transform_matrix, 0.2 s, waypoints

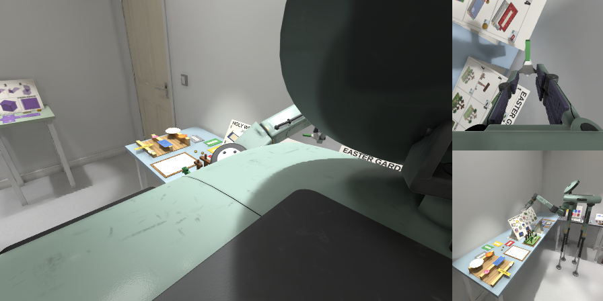R 746 321 1128, 57 32 -75, 61 45 65, 32. Base. Camera -28 23 1439, 61 64 -46, 73 -68 2
matrix: -0.552 0.607 0.572 0.746 0.832 0.452 0.322 0.321 -0.063 0.653 -0.754 1.128; gripper: 0.032
base: 0.000 0.000 0.000

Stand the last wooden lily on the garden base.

matrix: -0.551 0.606 0.573 0.745 0.832 0.452 0.321 0.322 -0.064 0.654 -0.754 1.129; gripper: 0.000
base: -0.042 0.027 0.001
